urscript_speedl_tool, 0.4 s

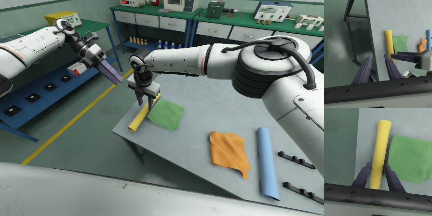R -86 435 360, -8 99 10, 90 12 -43, 47. L -230 356 459, 57 81 -12, 74 -57 -35, 42. Base. Head 8 52. Camera 1295, 0 79 62, 100 0 0

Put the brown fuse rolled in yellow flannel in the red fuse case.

speedl(in_tool([-0.001, -0.004, 0.022, 0.02, -0.01, 0.00]), a=5) # right
rq_move(161) # right
speedl(in_tool([0.000, 0.000, 0.000, 0.00, 0.00, 0.00]), a=5) # left
rq_move(171) # left
set_base([0.000, 0.000, 0.000])
set_head([0.00, 0.00])
